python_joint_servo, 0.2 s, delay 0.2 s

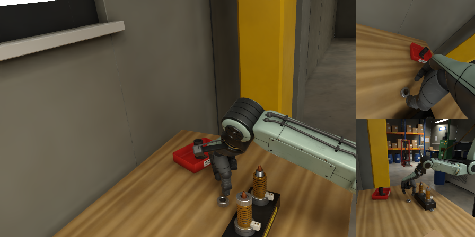R joints 12 13 91 -25 -77 42, 628 -185 74, 0 0 -100, 58 -82 0, 29, tips 19 22 148, 19 90 150, 8 52 89, -13 48 80. Torso joints 787. Base. Camera 403 431 553, 44 -81 -39, -90 -43 -11
arm.servo_j([0.209, 0.234, 1.595, -0.428, -1.347, 0.738])
arm.gripper.move(0.029)
arm.move_thumb(0.019, 0.022, 0.148)
arm.move_index(0.019, 0.090, 0.150)
arm.move_middle(0.008, 0.052, 0.089)
arm.move_ring(-0.013, 0.048, 0.080)
torso.move(0.787)
base.move(0.000, 0.000, 0.000)

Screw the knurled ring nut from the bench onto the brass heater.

arm.servo_j([0.206, 0.230, 1.524, -0.445, -1.281, 0.771])
arm.move_index(0.020, 0.090, 0.150)
arm.move_ring(-0.013, 0.048, 0.079)
